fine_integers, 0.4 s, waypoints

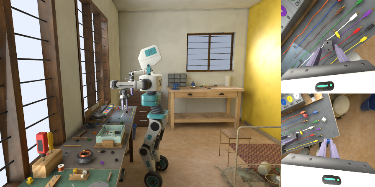R 379 -260 202, 0 0 -100, -20 -98 0, 13. L 368 19 52, 0 0 -100, -33 -95 0, 58. Base. Camera -498 2054 576, 31 -94 -15, -95 -31 -2
37862,-26027,20164,-31247,3221,-78,1265,36808,1937,5233,-30971,5204,35,5765,0,0,0

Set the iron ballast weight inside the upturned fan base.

37884,-26006,20134,-31247,3220,-74,0,36924,1856,1964,-30948,5185,-64,1765,-19,-1,0
